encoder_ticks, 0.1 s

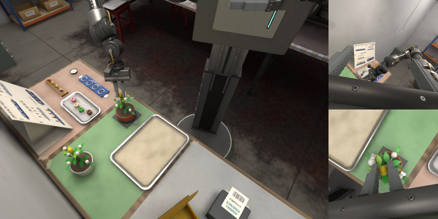R joints 72 96 -117 130 -23 -25 -97, 312 -459 186, 41 15 -90, 34 -94 0, 17. L joints 95 23 -51 144 -47 -24 -33, 327 -77 693, 14 -99 -7, -95 -16 27, 110. Torso joints 906. Camera 827 -96 865, -57 -16 -80, -28 96 0
2862,3136,716,3529,1789,1762,939,17,3130,2305,1464,3683,1512,1770,1673,110,906

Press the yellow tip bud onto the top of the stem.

2864,3140,718,3533,1787,1760,939,0,3130,2306,1464,3685,1513,1769,1674,110,907
